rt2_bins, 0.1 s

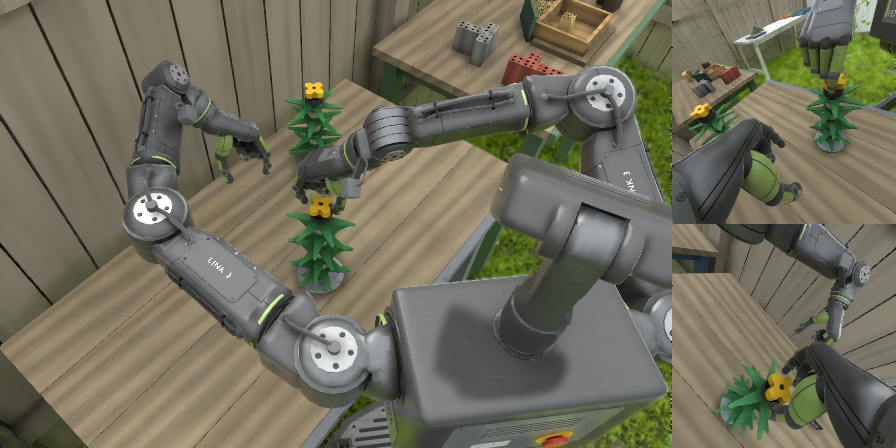R 378 202 1007, -1 0 -100, 50 87 0, 30, tips 14 16 124, 15 78 125, 6 43 72, -10 41 61, -22 40 55. L 502 333 968, -35 -7 -94, -23 97 1, 38, tips 15 -10 124, 15 -84 126, 6 -43 74, -10 -40 66, -21 -39 59. Base. Camera -206 264 1730, 59 -9 -80, -12 -99 2

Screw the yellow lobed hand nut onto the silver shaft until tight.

0 128 127 135 128 128 128 178 128 128 128 128 128 128 128 128 128 128 129 129 128 128 128 128 128 128 128 128 128 154 128 128 128 128 128 128 128 128 128 128 128 128 128 128 128 128 128 128
